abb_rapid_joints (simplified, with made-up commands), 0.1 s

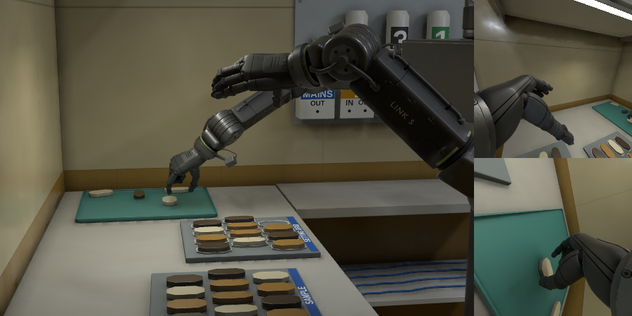R joints 93 96 -119 99 36 -38 32, 416 -608 848, -5 -46 -88, 100 -9 -1, 28, tips 12 11 105, 12 67 106, 5 36 62, -9 33 55, -18 33 50. L joints 60 24 -30 96 78 -62 33, 574 9 1153, -9 -78 -62, -87 36 -33, 81, tips 13 10 103, 18 -89 104, 3 -89 105, -11 -90 102, -24 -88 86. Torso joints 695. Base. Camera 1124 960 1256, -48 -86 -19, -87 49 0
T_ROB_R: MoveAbsJ [93.2,96.4,-119.1,99.5,36.5,-38.3,32.0], v10, fine, tool0;
T_ROB_R: g_MoveTo 28.0;
T_ROB_R: Set_thumb [12.2,11.2,104.9];
T_ROB_R: Set_index [12.3,67.5,105.5];
T_ROB_R: Set_middle [5.4,36.1,61.9];
T_ROB_R: Set_ring [-8.5,33.4,55.1];
T_ROB_R: Set_little [-18.2,32.7,50.2];
T_ROB_L: MoveAbsJ [59.9,24.5,-30.3,95.7,77.8,-62.5,33.0], v10, fine, tool0;
T_ROB_L: g_MoveTo 80.6;
T_ROB_L: Set_thumb [12.6,10.3,103.3];
T_ROB_L: Set_index [17.7,-89.0,104.3];
T_ROB_L: Set_middle [3.4,-89.5,105.3];
T_ROB_L: Set_ring [-10.6,-90.1,102.1];
T_ROB_L: Set_little [-23.6,-87.9,85.7];
Set_torso [695.1];
Set_base [0.0,0.0,0.0];

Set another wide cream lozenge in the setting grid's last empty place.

T_ROB_R: MoveAbsJ [90.8,86.4,-122.0,89.0,31.2,-47.2,50.6], v500, fine, tool0;
T_ROB_R: Set_index [12.3,67.7,105.5];
T_ROB_R: Set_middle [5.5,36.3,61.6];
T_ROB_R: Set_ring [-8.6,33.5,54.5];
T_ROB_R: Set_little [-18.0,32.6,50.2];
T_ROB_L: MoveAbsJ [59.9,24.5,-30.3,95.7,77.8,-62.5,32.9], v10, fine, tool0;
Set_base [0.0,0.2,0.0];
